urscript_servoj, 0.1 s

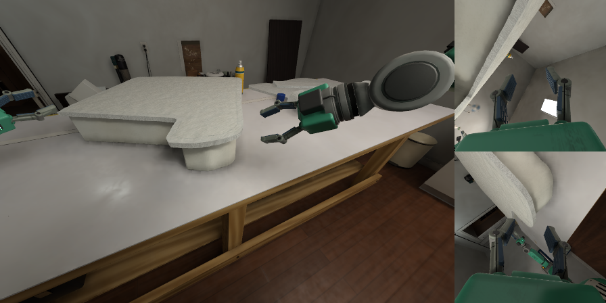R joints 155 37 34 130 -34 -2 -65, 452 -95 201, 44 72 -54, -79 3 -61, 55. L joints 152 97 34 106 -51 -9 -79, 571 547 218, 95 -31 2, 24 77 59, 56. Torso joints 219. Base. Camera 128 2 375, 79 -1 -61, -1 -100 0
servoj([2.6982, 0.6466, 0.5976, 2.2724, -0.5972, -0.0374, -1.1422]) # right
rq_move(133) # right
servoj([2.6608, 1.6959, 0.5938, 1.8511, -0.8893, -0.1572, -1.3848]) # left
rq_move(132) # left
set_torso([0.219])
set_base([0.000, 0.000, 0.0000])

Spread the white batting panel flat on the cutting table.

servoj([2.6508, 0.6350, 0.5893, 2.3002, -0.6653, 0.0956, -1.2097]) # right
servoj([2.7328, 1.7325, 0.4912, 1.8460, -0.9038, -0.0167, -1.4885]) # left
